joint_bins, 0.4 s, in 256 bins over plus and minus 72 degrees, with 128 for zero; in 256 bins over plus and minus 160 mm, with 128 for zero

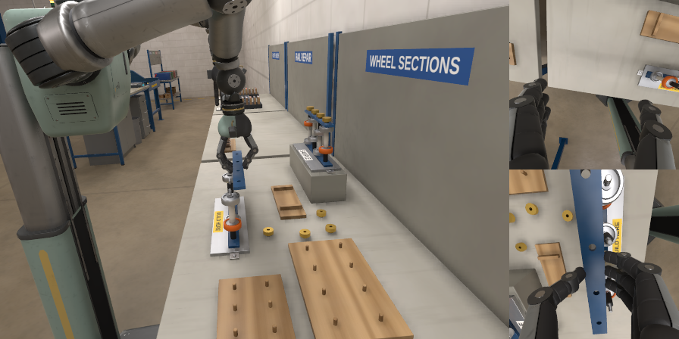R joints 109 20 -112 119 -68 7 13, 421 -60 188, 1 0 -100, -99 10 -1, 24, tips 0 -20 143, 23 21 146, 0 21 146, -23 21 146. L joints 147 57 -140 125 -75 23 -121, 425 331 301, 1 0 -100, 0 -100 0, 126, tips 0 76 145, 23 -74 147, 0 -74 147, -23 -74 147. Torso joints 847. Base. Camera 332 -915 488, 15 93 -35, 98 -17 -5

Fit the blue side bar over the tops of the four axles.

127 127 129 134 128 125 134 18 128 128 128 128 128 128 128 128 128 128 128 128 128 128 128 128 128 128 128 255 128 128 128 128 128 128 128 128 128 128 128 128 128 128 128 128
